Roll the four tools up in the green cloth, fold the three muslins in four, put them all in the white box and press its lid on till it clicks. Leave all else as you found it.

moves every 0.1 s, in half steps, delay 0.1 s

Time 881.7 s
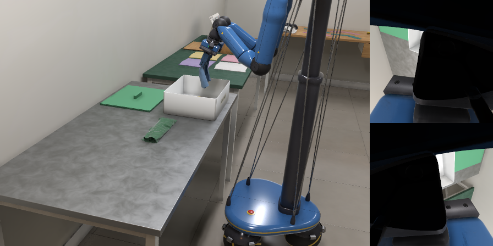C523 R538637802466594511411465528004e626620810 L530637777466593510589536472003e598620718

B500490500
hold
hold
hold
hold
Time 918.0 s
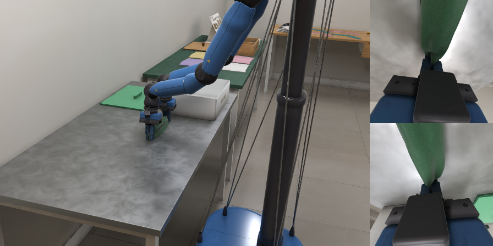C523 R487705736508599514405503531008e554612728 L468705678498599484596497471009e529612646

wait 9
R504498497 L506500497
R506492497500500500500 L506494497
R502484498 L504486499500502500500
R500478498500498502500 L502480502
R502476498 L502478500
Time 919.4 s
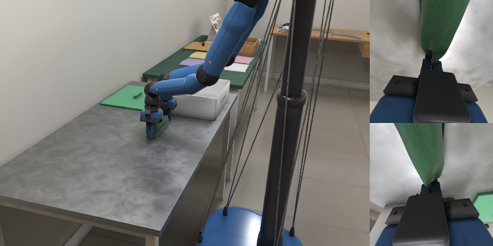C523 R488703736508599514405503531007e556613728 L469703677498599484595497470008e530613645

R502478498500500502500 L502476502500500502500
R500474498503500504500 L502474502501500504500
R502470498 L502470500
R502470498503500504500 L502468502499502504500
R502470500 L502470502499502504500
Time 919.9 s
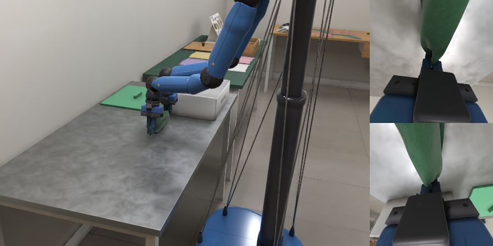C523 R488695735505599516405500530007e561615727 L470696678496599484595499470008e534615643

R502472500502498502500 L502472500501500504500
R500474498503498504500 L502474500
R502482498 L502482500500500502500
R502490500 L500488502
R500494500
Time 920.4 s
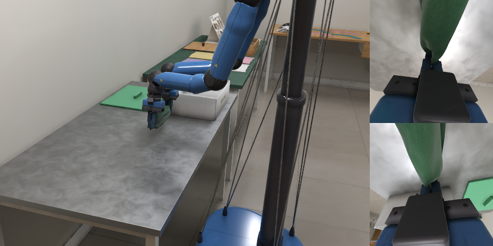C523 R488689735502598517404497529007e565616727 L470689678493599484595502469008e538616641

L500498500
hold
hold
hold
hold
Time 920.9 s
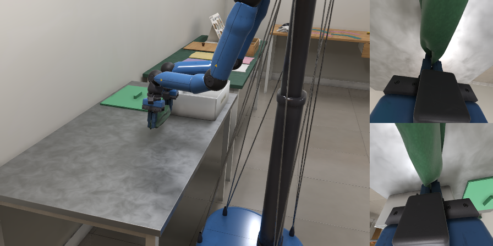C523 R488689735503598517404497529007e565616727 L470689678493599484595502469008e538616641

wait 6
R500488500500500502500 L500488502500502502500
R500476500501500504500 L498476502501502506500
R498468498503500508500 L498468500501500508500
R498462498503498508500 L500462500501500508500
R498458500501498508500 L500456502503502508500
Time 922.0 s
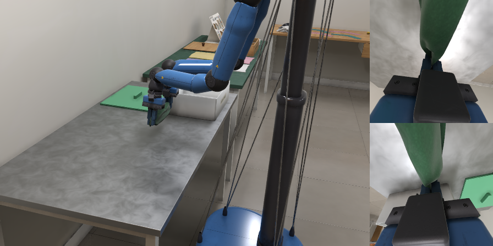C523 R488684735499598519405494529007e568617727 L470684678489598485595506469008e540617640

R496456501501500508500 L498454502503502508500
R498458500503500508500 L496458503501502508500
R496458501503498508500 L494458503502502510500
R492456501504498510500 L492456503504502510500
R489454504504498510500 L490454504504502510500
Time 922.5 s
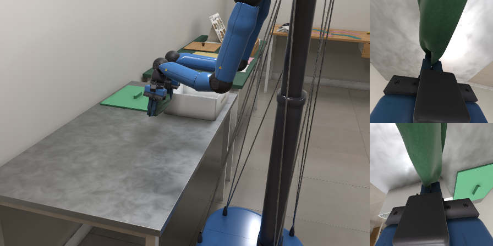C523 R487672735492597521405486528007e572618727 L469672678480597487593515467008e544618637

R487456504504498510500 L487454504504502510500
R487458504504498510500 L487458506503502508500
R489466504 L489466506501500506500
R492478503501500504500 L492476503501500504500
R496490501 L496488503
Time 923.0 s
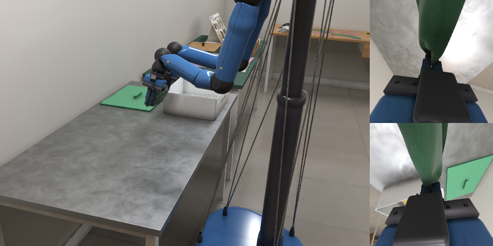C523 R484661737483596523406477526007e572618727 L466661680473596490591523466008e544618637

hold
R500498498 L500500500
hold
hold
hold
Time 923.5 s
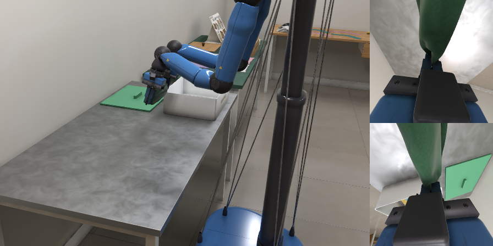C523 R483659737482596524406476526007e572618727 L465659680472596491591523466008e544618638

hold
hold
hold
B500499500
B500497500
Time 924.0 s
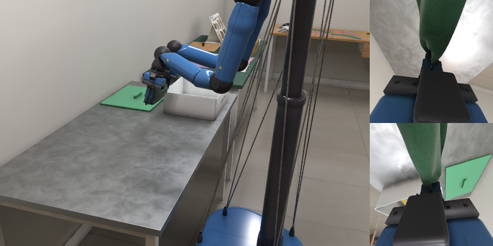C523 R483659737482596524406476526007e572618727 L465659680472596491591523466008e544618638

B500496500
B500494500
B499493500
B499492500
B500491500
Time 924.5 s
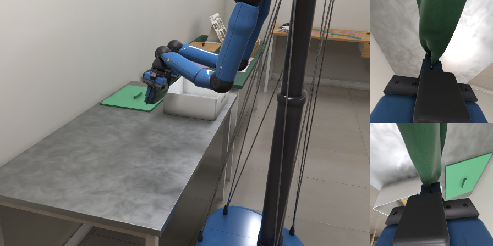C523 R484659739482596524406476526007e573618729 L466659682472596491591523466008e545618640

B500490500
B499491500
B499491500
B500490500
B500490500
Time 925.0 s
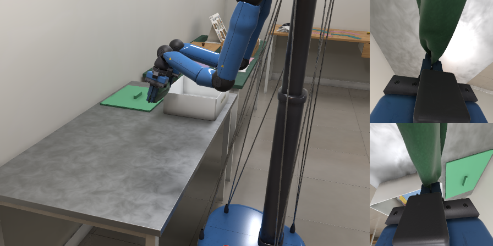C523 R486659744482596524406476526007e575618734 L468659687472596491591523466008e547618645

B500491500
B499492500
B499494500
B500495500
B500496500
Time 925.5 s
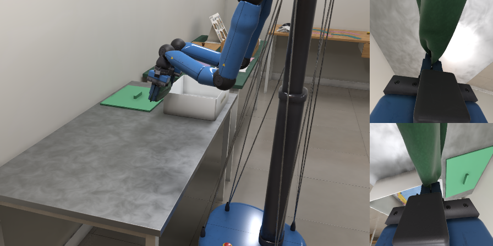C523 R488660749482596523406476526007e577618738 L469659692472596491591523466008e548618649

hold
hold
B500499500
B500497500
B500495500
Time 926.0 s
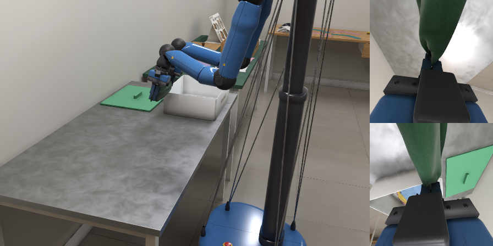C523 R488659749482596524406476526007e577618739 L470659692472596491591523466008e549618650

B500494500
B500493500
B500492500
B499491500
B499491500
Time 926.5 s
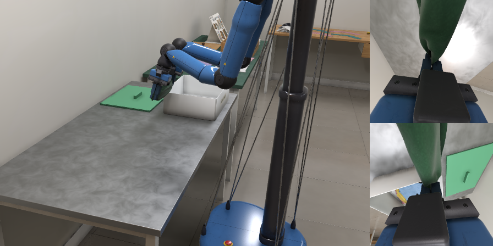C523 R489659753482596524406476526007e578618743 L471659696472596491591523466008e550618654

B500491500
B500490500
B499490500
B499491500
B500491500
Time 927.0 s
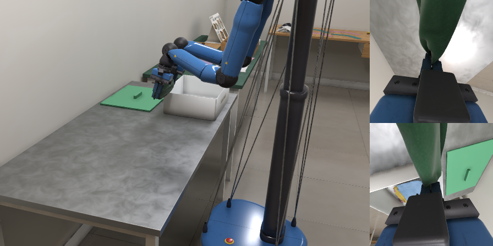C523 R491659758482596524406476526007e580618748 L473659701472596491591523466008e552618659

B500492500
B500494500
B500495500
B500496500
hold
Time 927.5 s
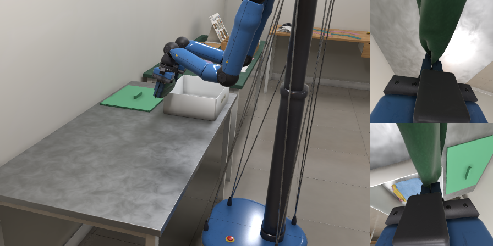C523 R492659761482596523406476526007e581618751 L474659704472596491591523466008e553618662

B500499500
hold
B499497500
B499495500
B500494500
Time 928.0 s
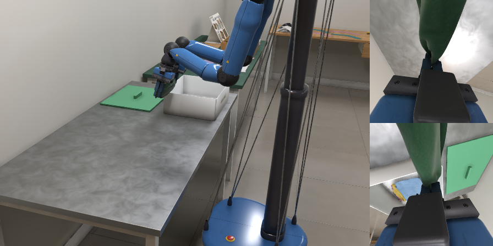C523 R493659762482596524406476526007e582618752 L474659705472596491591523466008e553618663

B500493500
B500492500
B499491500
B499491500
B500490500
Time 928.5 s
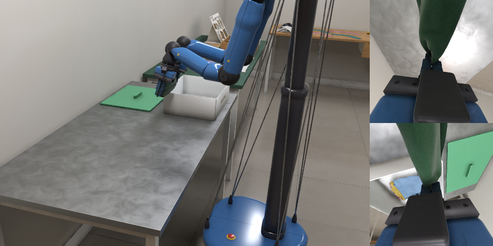C523 R494659766482596524406476526007e583618756 L476659709472596491591523466008e555618667

B500490500
B499490500
B499491500
B500491500
B500492500
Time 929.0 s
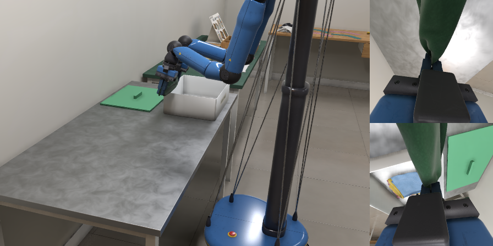C523 R496659771482596524406476526007e585618761 L478659714472596491591523466008e557618672

B500494500
B500496500
B500497500
hold
B500499500
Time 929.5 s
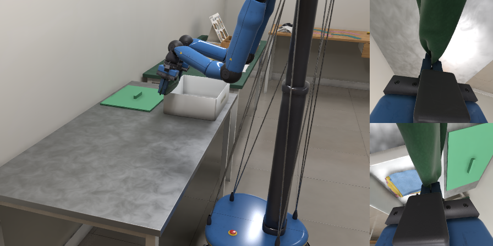C523 R497659774482596524406476526007e586618764 L479659717472596491591523466008e558618675

B500498500
B499497500
B499495500
B500494500
B500493500
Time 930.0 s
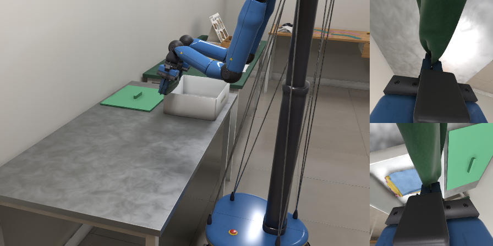C523 R498659775482596524406476526007e587618765 L479659718472596491591523466008e558618676

B500492500
B500490500
B499490500
B499490500
B500490500
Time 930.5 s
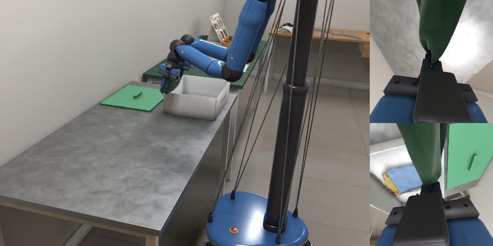C523 R499659780482596524406476526007e588618770 L481659723472596491591523466008e560618681

B500490500
B499491500
B499492500
B500493500
B500494500
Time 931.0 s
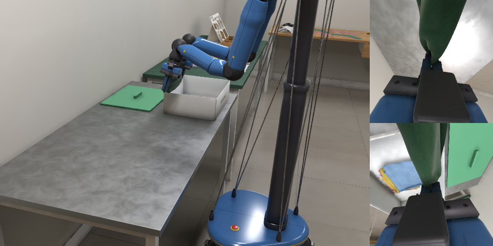C523 R501659785482596523406476526007e590618775 L483659728472596491591523466008e562618686

B500496500
B500497500
hold
hold
B500498500
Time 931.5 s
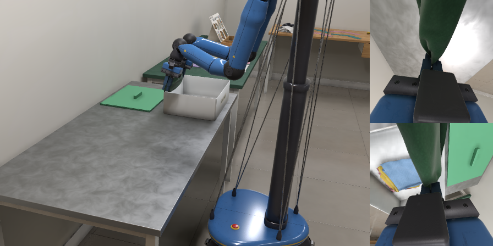C523 R502659787482596524406476526007e591618777 L484659730472596491591523466008e563618688

B499496500
B499495500
B500494500
B500492500
B500491500
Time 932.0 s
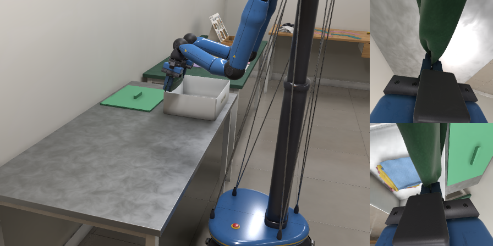C523 R503659789482596524406476526007e591618779 L485659732472596491591523466008e563618690

B500491500
B499491500
B499490500
B500490500
B500490500
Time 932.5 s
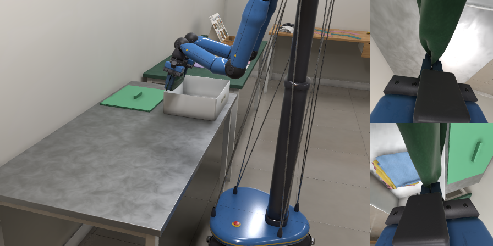C523 R504659794482596524406476526007e593618784 L486659737472596491591523466008e565618695

B499491500
B499492500
B500493500
B500494500
B500496500
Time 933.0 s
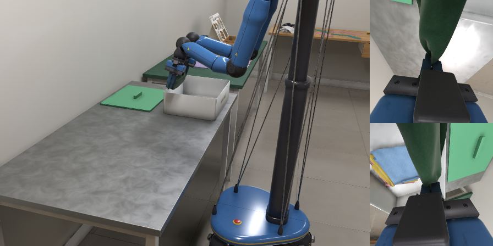C523 R506659799482596523406476526007e595618788 L488659742472596491591523466008e567618699

hold
B500499500
hold
B500498500
B500496500
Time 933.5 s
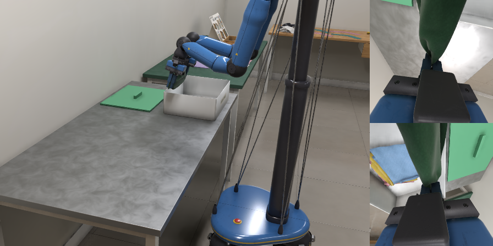C523 R506659800482596524406476526007e595618790 L488659743472596491591523466008e567618700

B499494500
B499493500
B500492500
B500491500
B499491500
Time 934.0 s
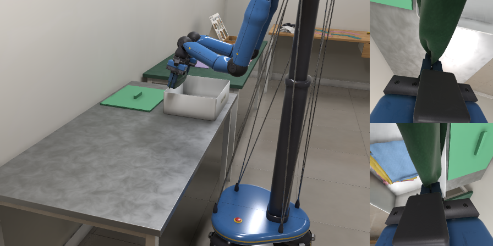C523 R508659803482596524406476526007e597618793 L490659746472596491591523466008e568618703

B499491500
B500490500
B500490500
B500491500
B499491500
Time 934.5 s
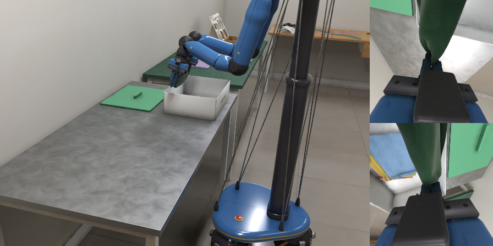C523 R509659808482596524406476526007e598618798 L491659751472596491591523466008e570618709

B499492500
B500493500
B500495500
B500496501
B500497500
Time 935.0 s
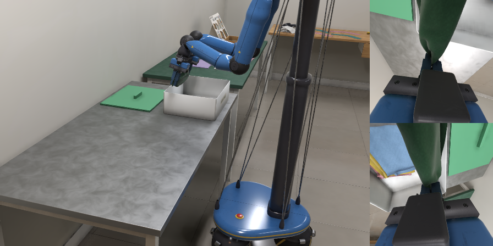C523 R511659812482596524406476526007e600618801 L493659755472596491591523466008e572618712

hold
hold
B500498500
B500496500
B499494501
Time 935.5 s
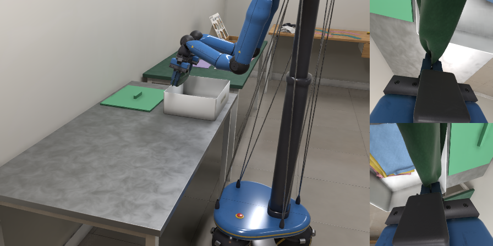C523 R511659812482596524406476526007e600618802 L493659755472596491591523466008e572618713

B499493500
B500492500
B500491500
B499491500
B499491500
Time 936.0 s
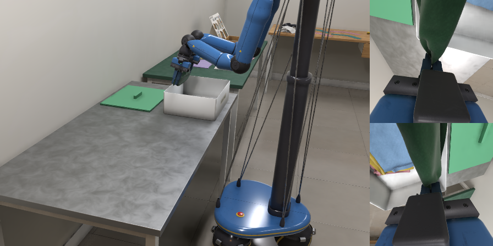C523 R513659816482596524406476526007e602618806 L495659759472596491591523466008e573618717

B500490500
B500490500
B500490500
B499491500
B499492500
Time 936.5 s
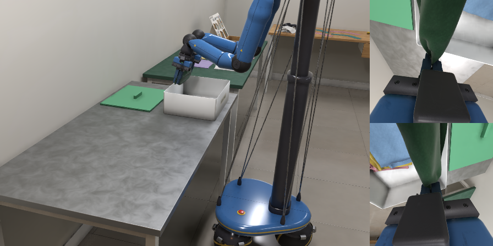C523 R514659821482596524406476526007e603618811 L496659764472596491591523466008e575618722

B500494500
B500495500
B500496500
hold
hold
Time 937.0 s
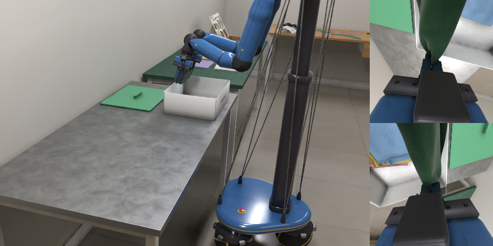C523 R516659824482596524406476526007e605618814 L498659767472596491591523466008e577618725

B500498500
B500496500
B499495500
B499494500
B500492500
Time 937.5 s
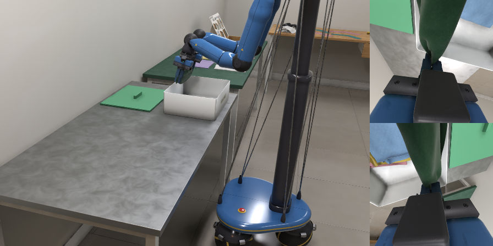C523 R516659826482596524406476526007e605618816 L498659769472596491591523466008e577618727

B500491500
B499490500
B499490500
B500491500
B500492500
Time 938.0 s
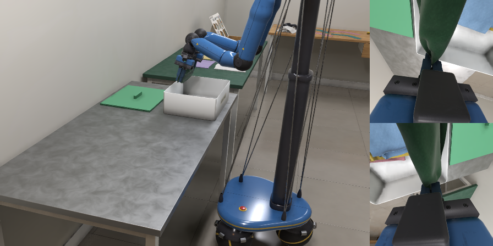C523 R518659831482596524406476526007e607618821 L500659774472596491591523466008e579618731

B500493500
B500494500
B500496500
B499497500
hold
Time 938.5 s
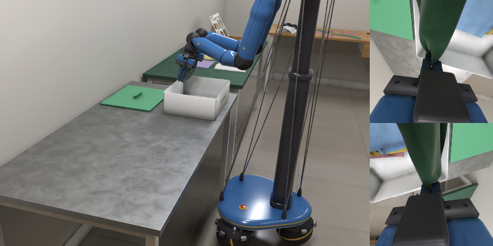C523 R519659834482596523406476526007e608618824 L501659777472596491591523466008e580618735

hold
hold
hold
hold
hold
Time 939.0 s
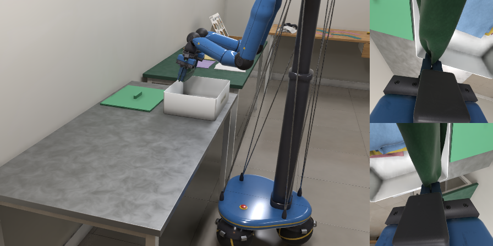C523 R520659834482596524406476526007e608618824 L501659777472596491591523466008e580618735

hold
R496508501502498502500 L498508500501500504500
R490518502505498505500 L492518501499500506500
R488526502505498507500 L489528504499500508500
R486532502505498507500 L487532504502502510500
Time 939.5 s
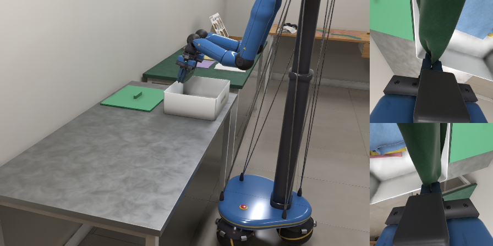C523 R518661835480595525407474524007e609618824 L501662777470595490591525466008e581618735

R486534502505498507500 L489534504502502510500
R488534502505496507500 L490532504499500508500
R492534501503498508500 L492532503499500508500
R494534499503498506500 L494532503501502508500
R494532499503498506500 L496532503501502506500
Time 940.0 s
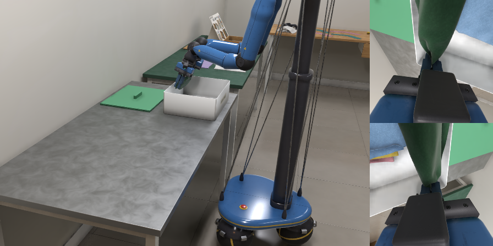C523 R515671836474592529408467521007e610618824 L497671778462592490588533466008e582618734

R494530499503498506500 L497532505501502504500
R496530501 L497532505501502504500
R496530499502500502500 L498530502
R496528499 L498528502500500502500
R496528499 L499528504
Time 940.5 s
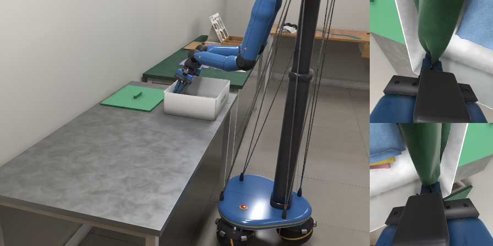C523 R514680836471590531409464519007e610618824 L496680779458590491586536465008e582618734

R496528501 L499528504498500500500
R498528500502500500500 L498528502
R498526498 L499524504
R498522498 L498522502
R498514498 L498516502
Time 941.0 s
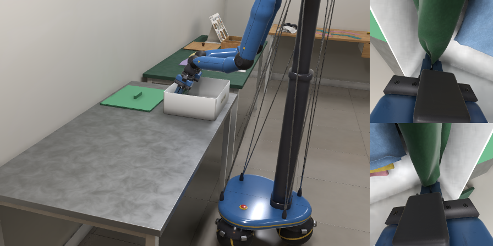C523 R513689836471590532409464519007e608618823 L495688779458590490586536464008e581618736

R498508498 L500508502
L500502502
hold
hold
hold
R500502498 L500500502
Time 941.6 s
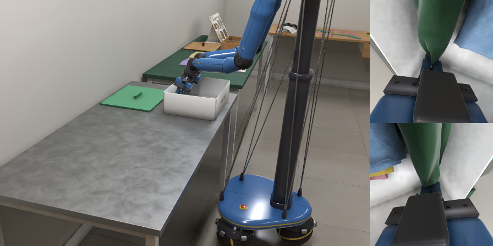C523 R513691836471590532409464519007e607617823 L495691779458590490586536464008e580618737

R500506498 L500504502
R497508496 L501508504
R497508496 L501508504
R500508498 L499508504
R497508496 L499508504500500500500
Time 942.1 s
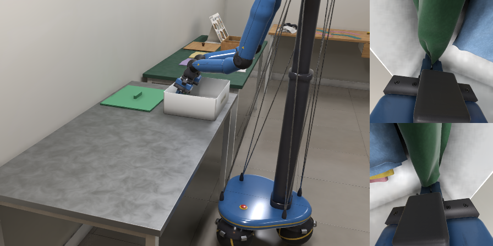C523 R512694836471590532409464519007e606617823 L495694779458590490586536464008e579617737

R497508496 L501508504
R499508496 L501508504
R497508496 L501508504
R497508496 L501508504
R497508496 L501508504500502502500
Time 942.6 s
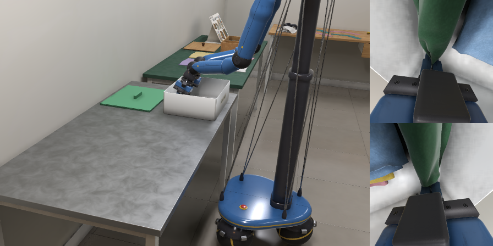C523 R512697836471590532409464519007e605617823 L495697779458590489586536464008e578617738

R497508496 L501508506
R497508496 L501508506
R497508494 L499506506
R497508494 L499506506
R497508494 L501508506
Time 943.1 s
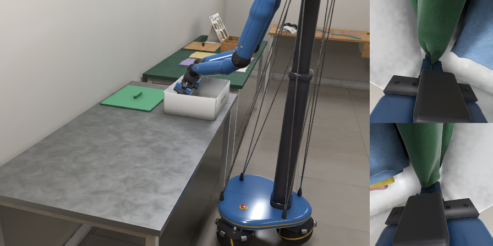C523 R512700836471590533409464519007e603616823 L495700780457590489586537463008e577617739

R497504494 L501504506
R497502494 L501500506
R495500495500500502500
L501498506
hold
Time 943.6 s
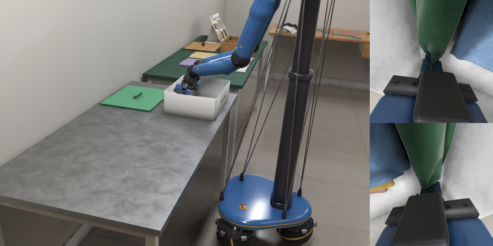C523 R512701836471590533409463519007e602616823 L495701780457590489586537463008e577616739

hold
R497496496
R497498496 L499498504
R498500498
L498500502504500497500
R500498500
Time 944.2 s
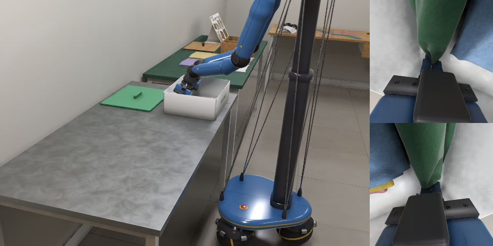C523 R512701836471590533409463519007e602616823 L495701780457590489586536464008e577616739

R500500500
R500500502 L500500500
hold
hold
L500498500500498500500
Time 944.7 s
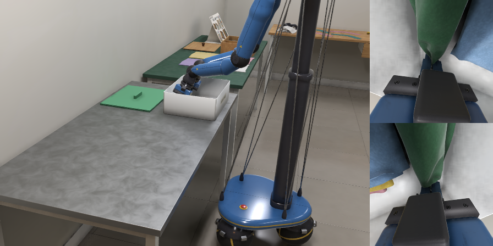C523 R512702836470590533409463519007e602616823 L495702780458590490586536464008e576616739

R500498500498500498505 L500498500500498500504
L500498500
R498498502500500500511 L502498498500500500510
hold
R502500502500500500509 L500498498500500500507
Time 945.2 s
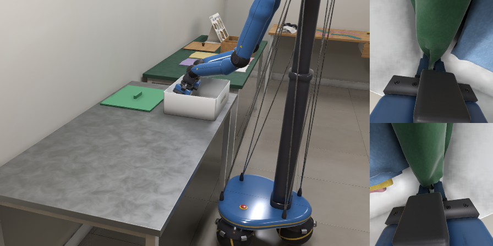C523 R512701836471590532409464519018e602616823 L495701779458590490586536465018e576616739

R502498502 L500498498
R500498502500500500506 L502498498500500500506
R500498502 L502498498
R502496500500500500507 L500496498500500500507
R502496500
